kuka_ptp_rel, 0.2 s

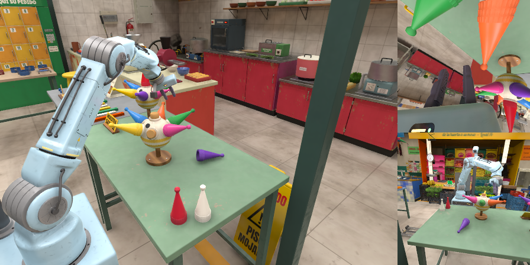R joints -22 38 23 72 -54 62 -16, 634 342 1087, 46 3 -89, -73 58 -36, 30. Torso joints 509. Camera 94 -589 1421, 55 71 -44, 79 -62 -1

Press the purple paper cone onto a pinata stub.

PTP_REL {A1 8.41, A2 -3.41, A3 1.07, A4 6.82, A5 10.82, A6 -11.55, A7 -18.64}
